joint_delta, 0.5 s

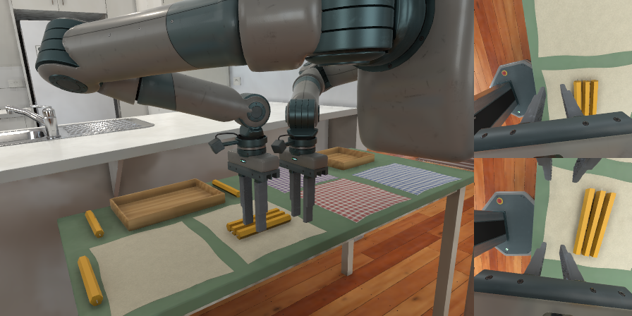R joints 81 9 -113 131 67 -78 44, 329 6 54, 0 0 -100, 99 -15 0, 34. L joints 89 34 -121 143 64 -72 19, 347 155 78, 0 0 -100, 100 -8 0, 37. Torso joints 680. Base. Camera -165 616 413, 75 -61 -25, -64 -77 -5

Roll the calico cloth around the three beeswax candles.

R482500484505474498513500 L450472478469443506477497
